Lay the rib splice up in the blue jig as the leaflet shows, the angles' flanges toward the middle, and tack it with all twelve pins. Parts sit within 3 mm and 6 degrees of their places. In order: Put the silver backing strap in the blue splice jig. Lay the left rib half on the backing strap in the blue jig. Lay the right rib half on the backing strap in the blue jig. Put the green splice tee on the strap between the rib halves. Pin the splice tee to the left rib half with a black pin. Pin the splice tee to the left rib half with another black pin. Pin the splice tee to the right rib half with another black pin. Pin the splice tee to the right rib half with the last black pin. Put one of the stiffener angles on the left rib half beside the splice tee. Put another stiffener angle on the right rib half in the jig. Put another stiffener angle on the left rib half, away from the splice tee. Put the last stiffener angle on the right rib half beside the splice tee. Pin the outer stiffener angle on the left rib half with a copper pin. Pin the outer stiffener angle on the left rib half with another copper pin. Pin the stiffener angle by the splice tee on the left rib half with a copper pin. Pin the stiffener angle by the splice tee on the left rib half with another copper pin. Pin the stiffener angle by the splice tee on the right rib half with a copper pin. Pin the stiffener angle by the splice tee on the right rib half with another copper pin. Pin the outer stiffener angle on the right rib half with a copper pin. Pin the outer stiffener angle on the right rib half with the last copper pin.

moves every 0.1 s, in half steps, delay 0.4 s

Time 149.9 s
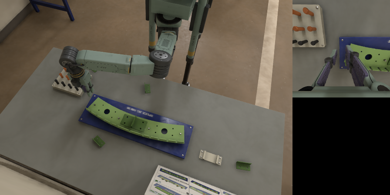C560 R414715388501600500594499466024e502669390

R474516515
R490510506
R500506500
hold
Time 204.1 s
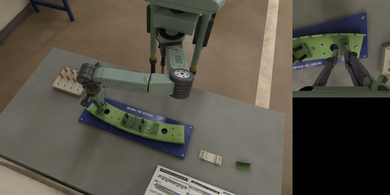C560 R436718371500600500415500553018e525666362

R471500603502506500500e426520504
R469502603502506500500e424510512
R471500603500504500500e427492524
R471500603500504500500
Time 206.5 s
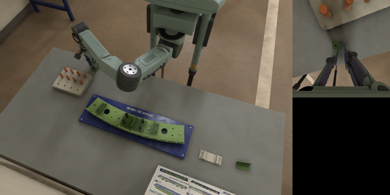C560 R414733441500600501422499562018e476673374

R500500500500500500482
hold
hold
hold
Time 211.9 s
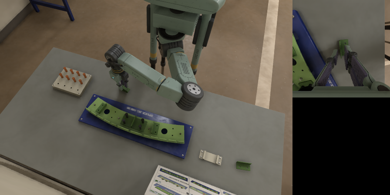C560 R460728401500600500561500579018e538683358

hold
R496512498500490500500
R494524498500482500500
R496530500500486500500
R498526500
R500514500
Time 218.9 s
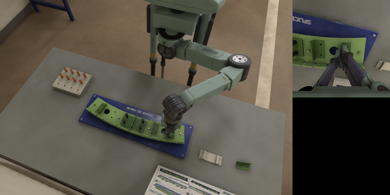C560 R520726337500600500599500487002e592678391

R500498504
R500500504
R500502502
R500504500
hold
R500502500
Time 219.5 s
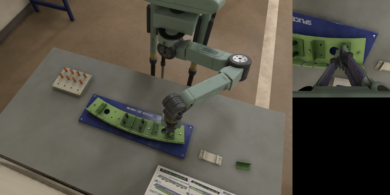C560 R520725338500600500599500487002e593678391

hold
hold
R500500500500500500510
R500498500500500500512
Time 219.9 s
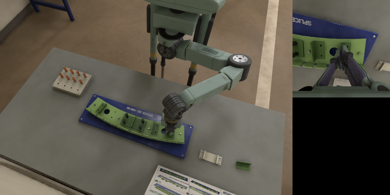C560 R520726338500600500599500487002e593678391

hold
hold
hold
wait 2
R500478500
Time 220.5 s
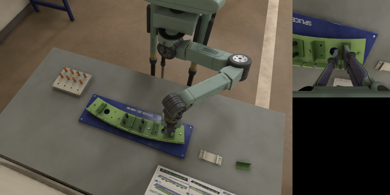C560 R520726338500600500599500487016e593678391

R506458498
R536456485500492500500
R567468470500482500500
R587484461500466500500
R595494457500450500500
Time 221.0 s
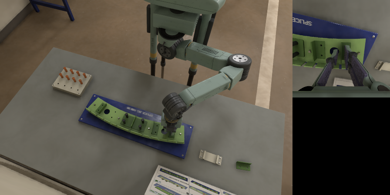C560 R520723338500600500599500487018e592676391

R595500457500444500500
R595502457500442500500
R595500459500442498500
R599500457500442498500
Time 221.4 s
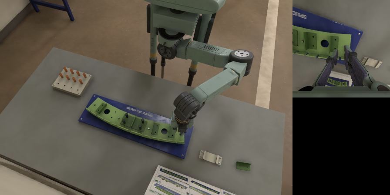C560 R535717332499600500600501506018e596675397

R597500457500444498500
R597502457500442498500
R593500457498444498500
R597500457498442498500
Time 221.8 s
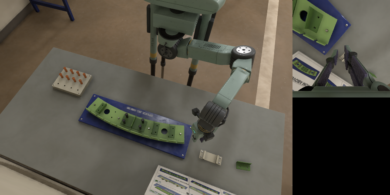C560 R553717324499600500591501542018e598674400

R597502457498442500500
R595506457500444500500
R591518457500448498500
R583532461500454498500
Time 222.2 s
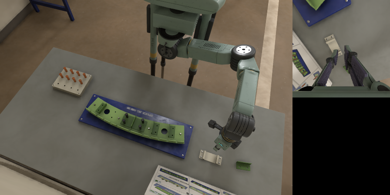C560 R577717314500600500561500579018e598674400

R557544474498470498500
R530548485
R508536492498498498500
R502520496
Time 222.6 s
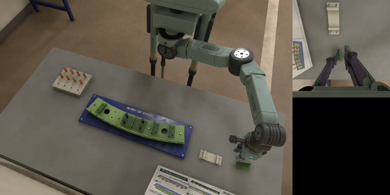C560 R597719306499600501525500597018e594676393

hold
R500504500
hold
hold
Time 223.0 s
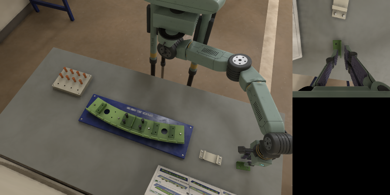C560 R603727303499600500516500599018e594680392

hold
R498512500
R496526500502502500500
R498532500
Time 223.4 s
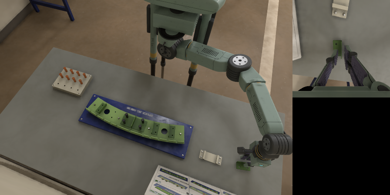C560 R603728303500600500516500599018e595680392

R500524500
R500514500
hold
hold
R500500500500500500482
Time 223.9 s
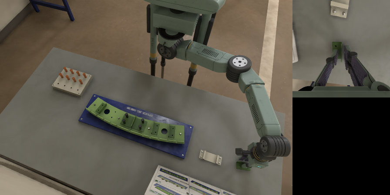C560 R602733303500600501517499599018e595683392

hold
hold
hold
hold
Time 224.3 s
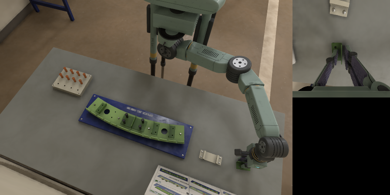C560 R602735303500600501517499599018e595683392

hold
hold
hold
hold
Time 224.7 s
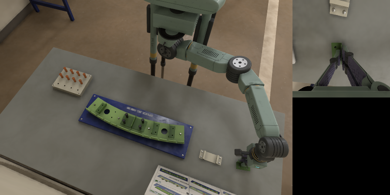C560 R602735303500600501517499599002e595683392

hold
R500476500
R498448502
R490420504
R476410509500504500500
R447420520500512500500
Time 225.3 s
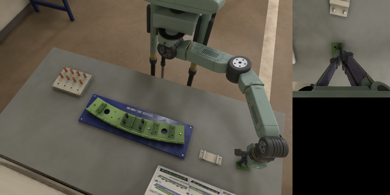C560 R603734303500600501517499599002e595682392

R421440531500520500500
R405466539500530500500
R401486541502538500500e511482528
R399496541502542502500e507484520
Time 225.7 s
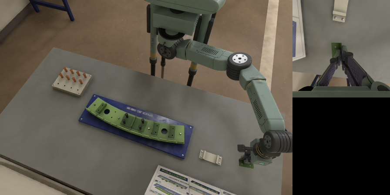C560 R599718304500600500519500598002e593674393

R393498542502542502500e504492512
R395500541502540502500
R395502541502542502500
R397502541502542502500
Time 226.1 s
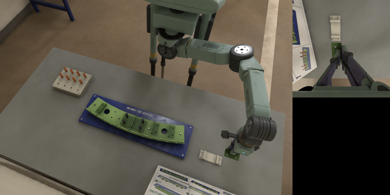C560 R582711311501600500537500593002e595670398

R393502542502542502500
R395500541500542502500
R395500541500542502500
R397500541502542502500
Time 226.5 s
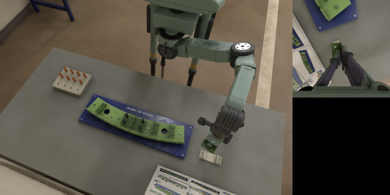C560 R557711320501600500566499575002e595669399

R397500539502542500500
R397500541500542500500e467494465
R397500541500540502500e463492465
R395500541500542502500
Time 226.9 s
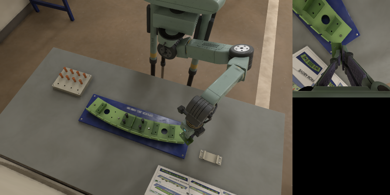C560 R534711329501600500586500551002e592669394

R395500539500542502500
R397500541502540502500
R397500541502540502500
R395500541500542500500
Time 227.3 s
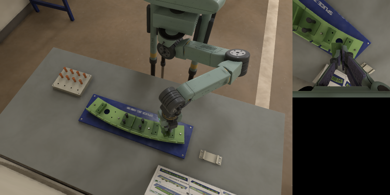C560 R512711337501600500597499523002e583667386

R397502541500542500500
R399502539500540502500e425494462
R399506539500538502500
R399516539500534502500
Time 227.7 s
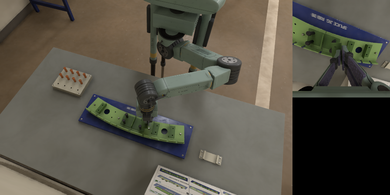C560 R489711345500600500600500492002e570667375

R409530537500524502500
R437542526500514502500
R464546515
R486536504
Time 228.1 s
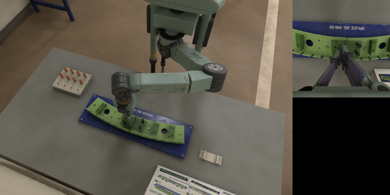C560 R467712354501600500593500463002e553666367

R496520502
hold
hold
R500500498
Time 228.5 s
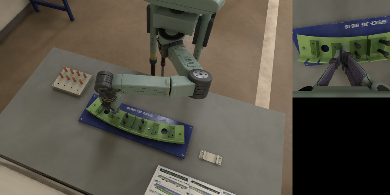C560 R456720358500600500589500455002e545669363

hold
hold
hold
R504510500
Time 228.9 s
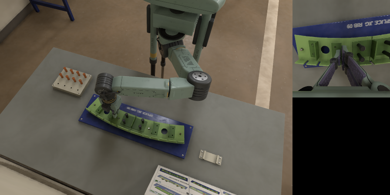C560 R455722358500600500589500455002e545670363

R504518500498502498500
R504520500
R502516502
hold
R500502500
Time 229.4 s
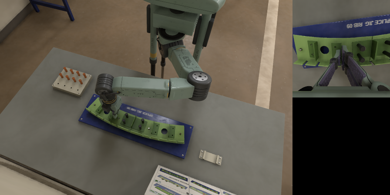C560 R455724358500600500589500455002e545671363

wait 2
R500500500500500500510
R500500500500500500512
hold
R500500498
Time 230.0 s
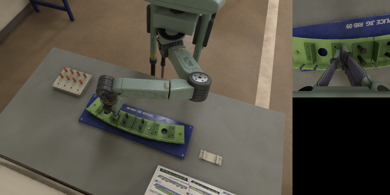C560 R456726358501600500589499454002e545672362

hold
hold
hold
R500478500
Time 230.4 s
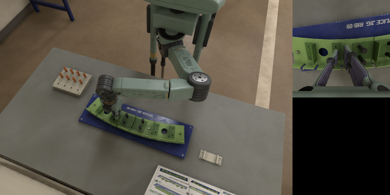C560 R455726358501600500589499454017e545672362

R496456504500500500506
R473448527500498500500
R448458552
R430476568500496500500
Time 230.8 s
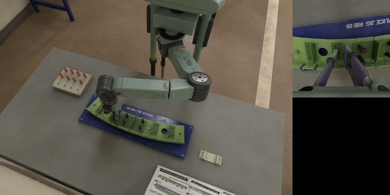C560 R456724358501600500589499454017e545671363

R424492575500494500500e420492495
R422500575500494500500e412512491
R422500575500494502500e410506499
R422500577502494502500e412492511
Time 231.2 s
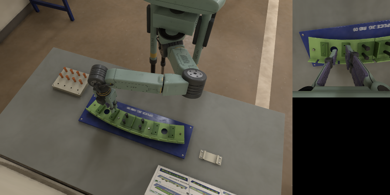C560 R446715367501600499590499456024e535665363

R421500579500494502500
R422500575500494500500
R422500577500494502500e403518517
R424502575500494502500e405526519
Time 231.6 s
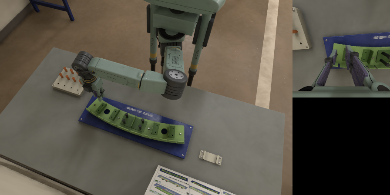C560 R429715383501600500592499460024e516665363

R426506572500494502500
R438512562
R455516545500498502500
R477516521
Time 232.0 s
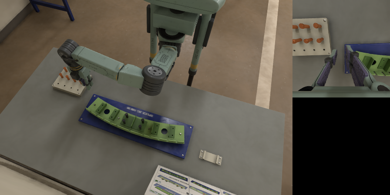C560 R412715399501600500593499464024e495667367

R492510504
R500506500
hold
hold
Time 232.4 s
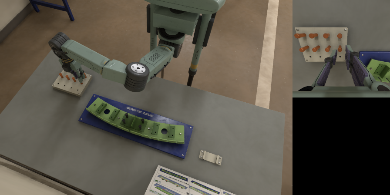C560 R402718408500600500594499466024e483668372

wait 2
R500510500
R498522500502498500500
R498526500
R500522500
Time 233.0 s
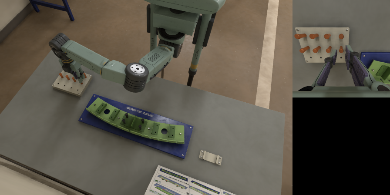C560 R402719408500600500594500466024e483668371

hold
hold
R500500500
R500500500500500500484
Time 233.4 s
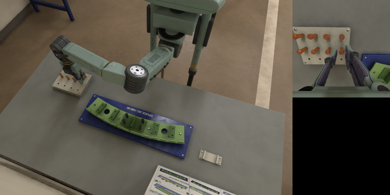C560 R401723408500600501594500467024e483670370

hold
hold
hold
hold
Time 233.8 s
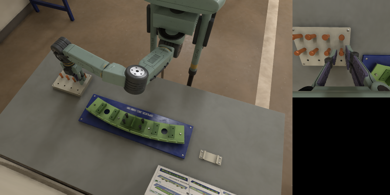C560 R402724408500600501594500467023e483671370

hold
hold
R500500500500500500504
hold
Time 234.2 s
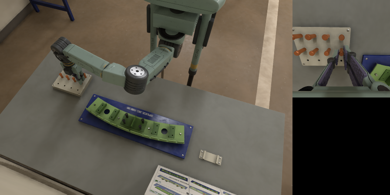C560 R402724408500600501594500467013e483671370

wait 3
R500476500
R502448498
R516426489
R535426477
R563448458
R586476445500498498500
R596496437500494498500
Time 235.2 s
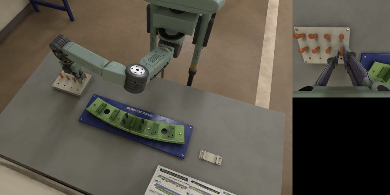C560 R402717408500600501594500467013e485666371

R596500439500494498500
R598502437500494498500
R598502437500494498500
R598502435
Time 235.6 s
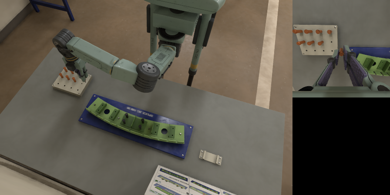C560 R417708399499600500595501468013e502664366

R598500437500496498500
R598502437502494498500
R598502437500494498500
R596502437500494498500e603512517
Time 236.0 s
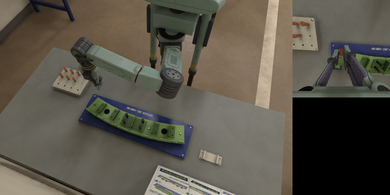C560 R435708388499600500596501472013e520666362

R596500437500494498500e607488535
R596500439500494498500e599492539
R598500437500494498500e591506537
R596502437500494500500e586494545
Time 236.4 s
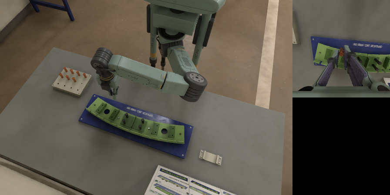C560 R459708373499600500597501476013e548671363

R594502437500494500500e578492547
R596500439498494498500e567508542
R596500437500494498500e561504544
R594500437e556488550
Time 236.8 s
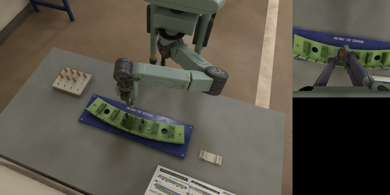C560 R479708361500600501598500480013e568670373

R596498437498494498500e549494544
R596500439e541512533
R590506441500496500500e533514527
R569522454e525496529
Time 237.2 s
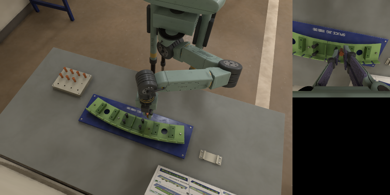C560 R500708348500600501599500484013e582670383

R543534471e517492523
R518528487498500498500
R506516496
R500506500
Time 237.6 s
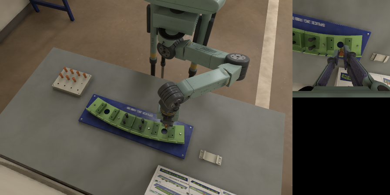C560 R520709335499600501599501487013e589672390

hold
hold
hold
hold
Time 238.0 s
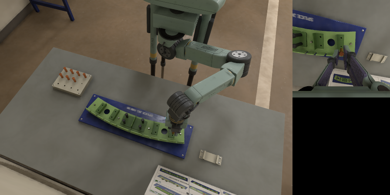C560 R524714333500600500599500488013e590672391

R500504500
R500508500
R500510502
R498512502500500502500
R498512502
R500512500
